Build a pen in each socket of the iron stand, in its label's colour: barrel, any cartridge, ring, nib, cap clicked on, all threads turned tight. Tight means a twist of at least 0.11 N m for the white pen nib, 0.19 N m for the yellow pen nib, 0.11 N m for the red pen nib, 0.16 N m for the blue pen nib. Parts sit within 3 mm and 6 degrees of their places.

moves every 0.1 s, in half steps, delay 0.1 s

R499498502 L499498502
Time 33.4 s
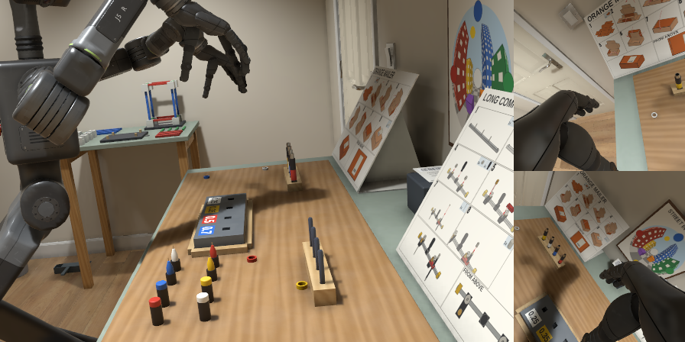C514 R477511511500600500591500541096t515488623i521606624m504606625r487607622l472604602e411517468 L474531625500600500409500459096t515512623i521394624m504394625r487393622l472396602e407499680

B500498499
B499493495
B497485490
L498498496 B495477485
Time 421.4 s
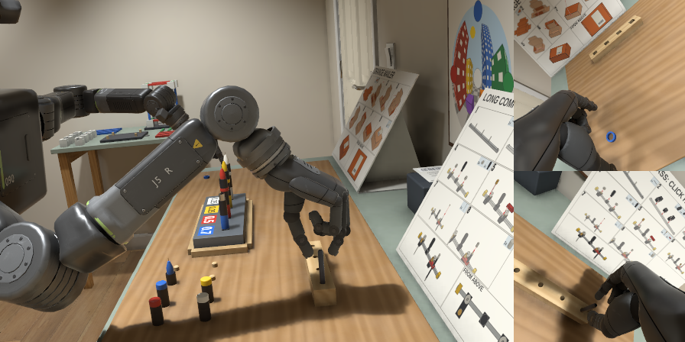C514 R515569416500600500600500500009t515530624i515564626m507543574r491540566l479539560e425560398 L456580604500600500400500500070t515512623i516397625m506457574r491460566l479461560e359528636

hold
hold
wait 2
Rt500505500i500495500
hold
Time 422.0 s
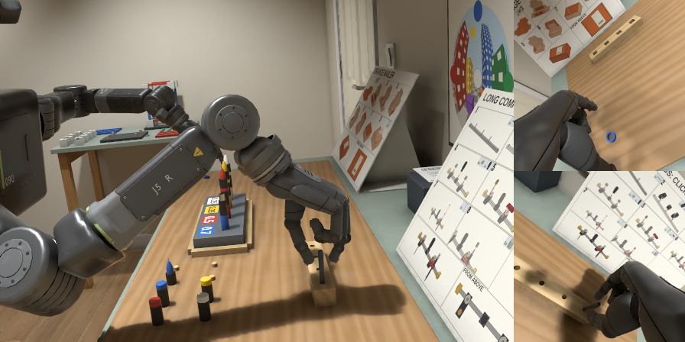C514 R515571416500600500600500500009t515530624i515564626m507543574r491540566l479539560e424561398 L456580604500600500400500500070t515512623i516397625m506457574r491460566l479461560e359528636

Ri501495500
Rt500504500i501495500
Rt500504500i501495500
Rt500504500i500494500
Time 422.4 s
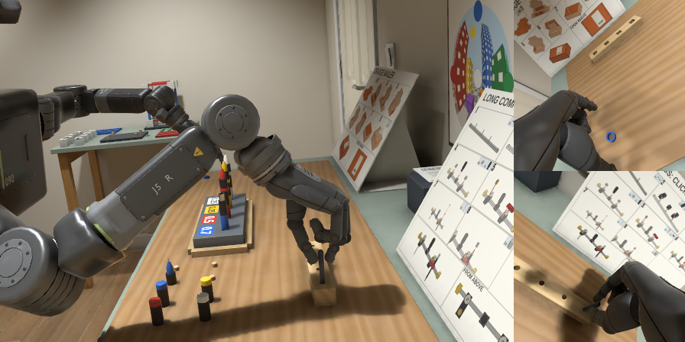C514 R515571416500600500600500500000t515536624i516557626m507543574r491540566l479539560e424561398 L456580604500600500400500500070t515512623i516397625m506457574r491460566l479461560e359528636

Rt500501500i500496500
Rt501504498i501494497m500500499r500500499l500500499
R498484499t501506498i501494497m500500497r500500497l500500497
R498454499t501509498i501493498
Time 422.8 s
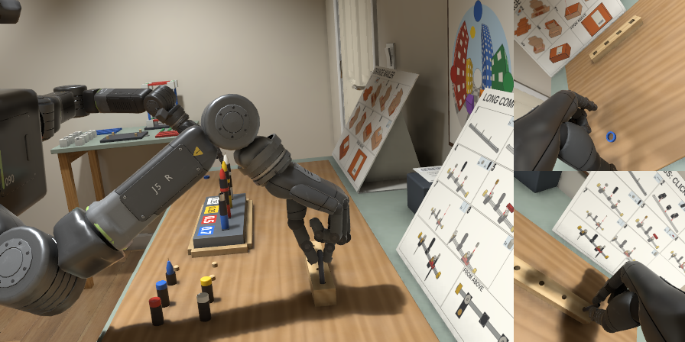C514 R515571416500600500600500500000t515536624i516554626m506543573r491540565l479539559e424561398 L456580604500600500400500500070t515512623i516397625m506457574r491460566l479461560e359528636

R496420502m500500497r500500497l501500497
R492400507m500500497r499500497l501501498
R485396519i501491497m500500497l500501498
R476404537
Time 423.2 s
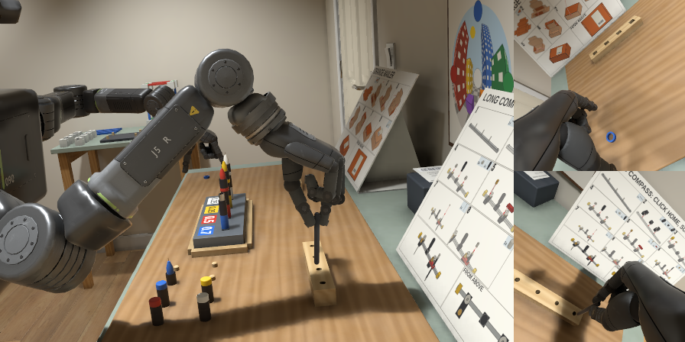C514 R514555417500600500600500500000t515537625i516555627m507544569r490540561l479540555e428554399 L456580604500600500400500500070t515512623i516397625m506457574r491460566l479461560e359528636

R462422560m500501498r500501498l500501498
R452452579e513488516
R446480590e509504515
R443494593e505502507
